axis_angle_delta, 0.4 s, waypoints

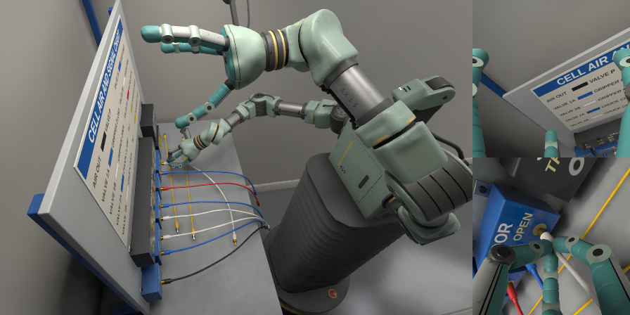R 714 -312 930, 79 -1 -61, -61 1 -79, 3, tips 0 -7 144, 10 5 146, -9 5 146. L 654 40 1536, 98 0 -17, 0 -100 0, 142, tips 0 82 147, 71 -41 147, -71 -41 147. Base. Camera 639 403 1732, -19 -65 -74, -98 20 8

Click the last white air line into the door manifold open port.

right position: 0.0 0.0 -0.1; rotation: -0.09 -1.00 -0.01 3.8; gripper: 1.9; thumb: 0.0 -1.0 0.2; index: 0.5 0.4 0.1; middle: -0.6 0.4 0.1
left position: 0.1 0.0 -0.1; rotation: -0.99 0.13 0.02 0.1
